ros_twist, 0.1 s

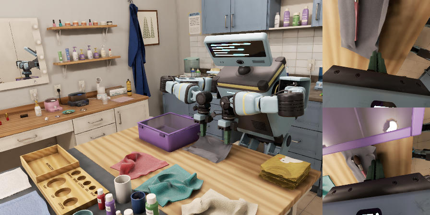R 387 -89 67, 8 0 -100, -100 0 -8, 2. L 382 71 65, 8 0 -100, -100 -1 -8, 2. Base. Camera 1397 818 619, -60 -75 -27, -77 64 -7

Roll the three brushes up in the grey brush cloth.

right_twist: {linear: {x: -0.057, y: 0.001, z: -0.068}, angular: {x: -0.01, y: -0.23, z: 0.00}}
right_gripper: {position: 0.002}
left_twist: {linear: {x: -0.056, y: 0.003, z: -0.066}, angular: {x: -0.01, y: -0.23, z: 0.00}}
left_gripper: {position: 0.000}
cmd_vel: {linear: {x: 0.000, y: 0.000}, angular: {z: 0.00}}
